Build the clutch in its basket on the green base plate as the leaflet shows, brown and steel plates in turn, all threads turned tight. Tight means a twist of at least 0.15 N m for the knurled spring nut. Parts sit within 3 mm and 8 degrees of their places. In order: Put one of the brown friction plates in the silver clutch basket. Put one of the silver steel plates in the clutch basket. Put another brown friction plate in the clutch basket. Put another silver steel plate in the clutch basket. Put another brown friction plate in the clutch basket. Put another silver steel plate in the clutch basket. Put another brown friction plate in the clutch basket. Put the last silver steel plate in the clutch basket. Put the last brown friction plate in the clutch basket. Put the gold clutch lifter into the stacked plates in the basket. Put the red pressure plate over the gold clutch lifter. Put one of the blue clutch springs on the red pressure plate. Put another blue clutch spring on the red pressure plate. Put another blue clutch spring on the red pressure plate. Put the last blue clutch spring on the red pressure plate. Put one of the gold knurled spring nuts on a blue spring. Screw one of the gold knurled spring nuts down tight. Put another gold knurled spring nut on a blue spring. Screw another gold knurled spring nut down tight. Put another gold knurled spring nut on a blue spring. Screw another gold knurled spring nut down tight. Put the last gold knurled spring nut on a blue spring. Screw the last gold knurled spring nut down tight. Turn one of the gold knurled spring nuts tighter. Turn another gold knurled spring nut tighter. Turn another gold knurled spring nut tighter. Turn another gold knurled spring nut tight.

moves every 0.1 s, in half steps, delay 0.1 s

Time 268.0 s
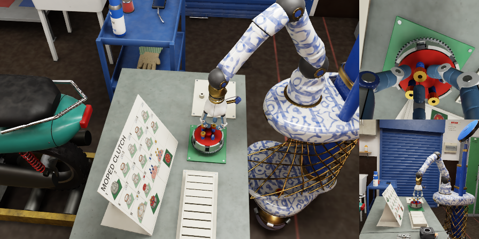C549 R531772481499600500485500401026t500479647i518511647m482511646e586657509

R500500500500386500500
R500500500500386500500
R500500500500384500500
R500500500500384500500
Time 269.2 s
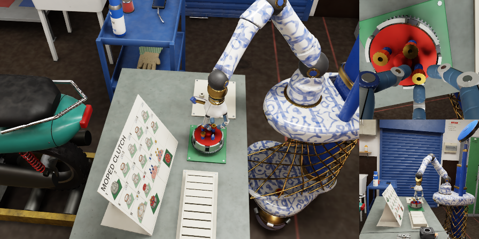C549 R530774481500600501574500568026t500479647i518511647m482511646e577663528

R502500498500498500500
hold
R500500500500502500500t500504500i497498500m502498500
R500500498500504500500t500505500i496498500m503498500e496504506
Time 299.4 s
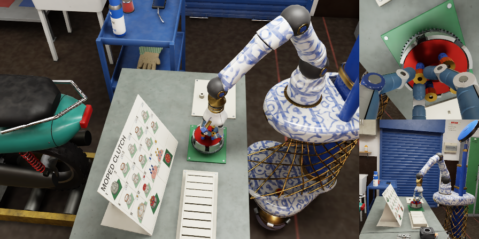C549 R530774471500600499461501592014t500486646i514507645m488507645e588660494

R498504504502620500500
R498504504502618500500t501510495i483494491m512497495
R498502504502620500500
R500502506502620500500
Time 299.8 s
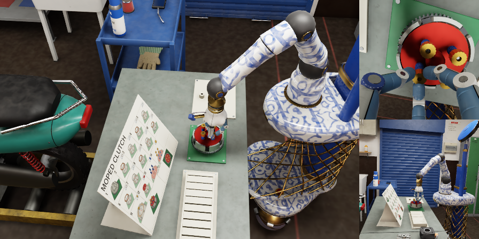C549 R530774470500600499546501589014t500486646i514507645m487507646e591661488

R500504506502618500500t501510495i482493490
R500504506502612500500e517516456
R502504508502596500500e525530434
R502504506502556500500t501509496i484492491m514498494e521526444
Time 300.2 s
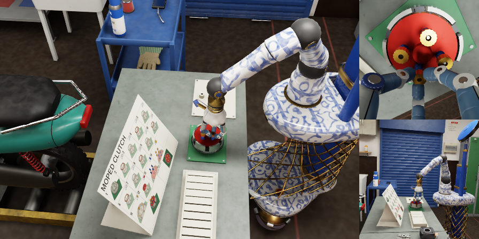C549 R529774470500600499597500525014t500486646i512508645m486506646e594663481

R502502504502520500500
Rt501509495i486492492m515498493
Rt501509495i486491491
R500500500500500500500
hold
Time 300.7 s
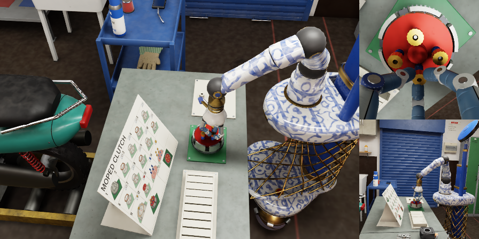C549 R529774470500600499600501508014t500486646i512508645m486506646e597666474

hold
hold
R500500500500500500500t501509496i486491492m515499494
hold
hold
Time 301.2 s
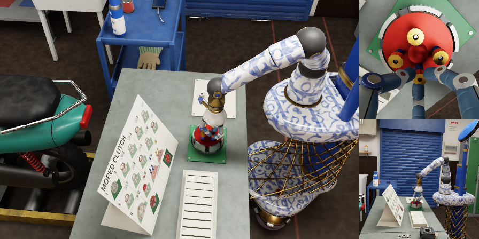C549 R529774470500600499600501508014t500486645i513508645m487507646e597666474

hold
R502502504502494500500t501508496i487492492m512497494
R502502506502486498500t500503499i494496497m506499498e502506492
R502496506502470498500t500499500i501500500m500501500
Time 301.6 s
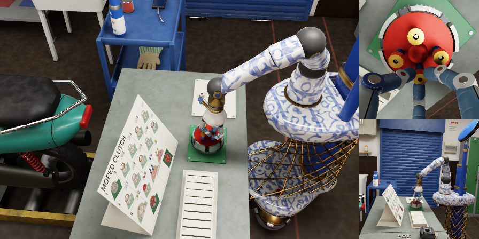C549 R529774470500600499600501508014t500486645i514508646m487507646e597666474

R502492506500448500500i501501500m500502500e502494506
R502492506500420500500t500499499i502501500m500502500
R500492502500396500500t500499499i502501500m500502499
R500496500500386500500t500499499i503502500m499501499e485480542
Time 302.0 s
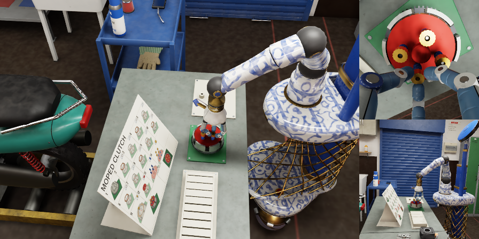C549 R530773471500600500590500544019t500483646i514508646m484508647e597665475

R500498500498384500500i502501500
R500498500498384500500t500499500m499501500
R500498500498384500500
R500498500500384500500
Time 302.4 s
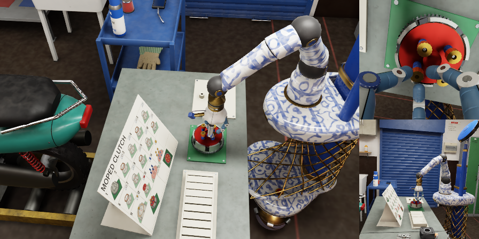C549 R529772471500600500536500593022t500481646i517510646m484509646e594662484

R500500500500384500500
R500500500500386498500t500499500m499501500
R500500500498386498500i501501501m499501501
R500500500498384500500t500498501m499501501
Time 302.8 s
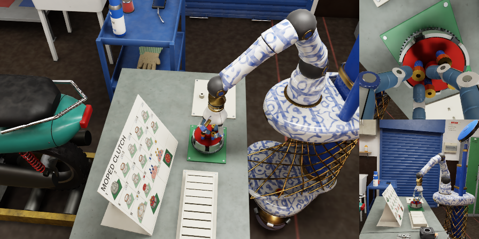C549 R530772471500600500445500583023t500481646i517510646m483510646e591660490

R500498500498384500500i501501501m499500501
R500498500500384500500m499500500
R500500500500384500500i501500500
R500500500500386500500
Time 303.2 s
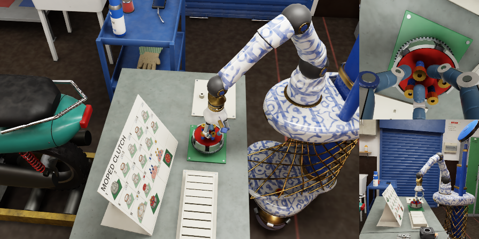C549 R530772471500600500401500513026t500479647i518511647m482511647e589659495

R500500500500386498500
R500500500500384498500
R500500500498384500500
R500498500498384500500
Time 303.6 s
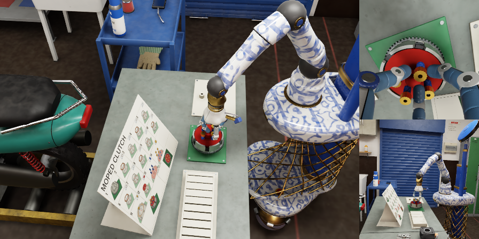C549 R530772471500600500425500434027t500479647i519511647m481511647e586659501

R500498500500386500500
R500500500500386500500
R500500500500384500500
R500500500500384500500
